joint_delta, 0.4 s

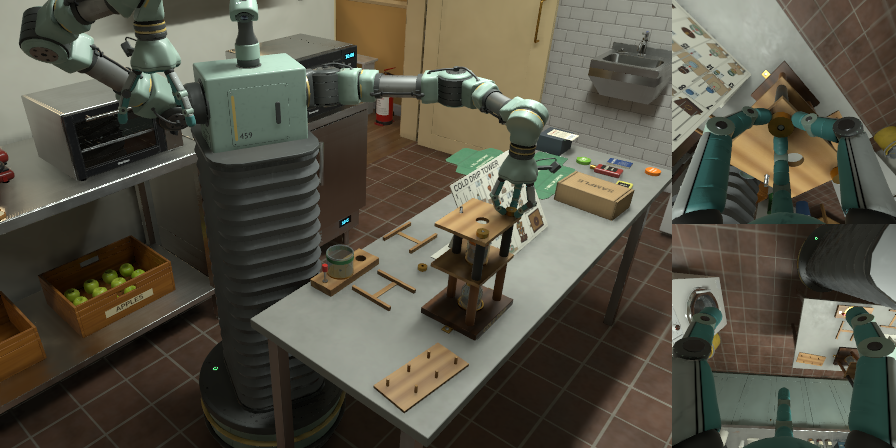R joints -29 134 68 100 -97 136 91, 363 -268 607, 0 0 -100, 0 100 0, 142, tips 0 -82 147, 71 41 147, -71 41 147. L joints 98 55 -100 59 -119 108 -19, 555 511 302, 0 -1 -100, 98 21 0, 26, tips 0 19 144, 21 -12 146, -14 -13 145. Torso joints 486. Base. Camera 1543 -371 1001, -80 33 -51, 38 92 -1

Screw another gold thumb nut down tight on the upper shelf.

R499501500499500500500500 L502501495501502494454503t500468477i457525461m539527459 B500500500
